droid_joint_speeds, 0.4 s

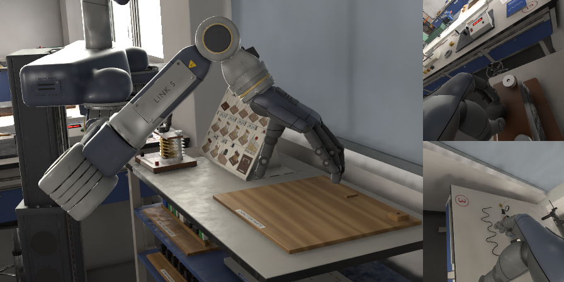R joints 90 90 -48 93 82 -96 14, 401 -491 359, 0 0 -100, 97 -26 0, 96, tips 15 -12 123, 21 106 124, 4 106 125, -13 107 122, -28 104 102. L joints 98 91 -103 34 66 -70 74, 101 860 144, 0 0 -100, 65 -76 0, 28, tips 15 -25 124, 24 -67 125, 6 -68 125, -10 -43 56, -22 -41 51. Torso joints 618. Base. Camera 266 -1450 651, 0 97 -24, 100 -2 -5

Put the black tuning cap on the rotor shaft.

[0.00, 0.00, 0.00, -0.01, 0.00, 0.00, -0.01, 0.00, 0.000, 0.000, 0.000, 0.000, 0.000, 0.000, 0.000, 0.000, 0.000, 0.000, 0.000, 0.000, 0.000, 0.000, 0.000, 0.01, 0.06, -0.04, 0.04, 0.06, -0.02, 0.01, 0.86, -0.002, 0.018, 0.009, 0.000, -0.007, 0.003, 0.001, -0.006, 0.003, 0.000, 0.000, 0.000, 0.000, 0.000, 0.000, 0.000, 0.000, 0.000, 0.000]
